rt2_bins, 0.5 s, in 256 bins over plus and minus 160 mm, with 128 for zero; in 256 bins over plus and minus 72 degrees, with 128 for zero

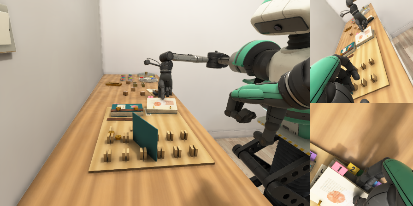R 478 -313 56, 7 81 -58, -3 -58 -82, 7, tips 14 36 124, 24 58 125, 6 58 125, -10 43 56, -22 42 51. L 393 239 159, 5 -25 -97, -20 94 -26, 23, tips 17 -20 106, 17 -73 107, 6 -43 74, -10 -40 66, -21 -39 59. Base. Camera 626 559 330, -12 -94 -32, -99 11 3

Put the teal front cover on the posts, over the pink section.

0 126 105 139 115 128 133 203 128 126 128 128 130 128 128 130 128 128 127 132 128 127 131 128 128 128 128 128 128 192 128 128 128 128 128 128 128 128 128 128 128 128 128 128 128 128 128 128
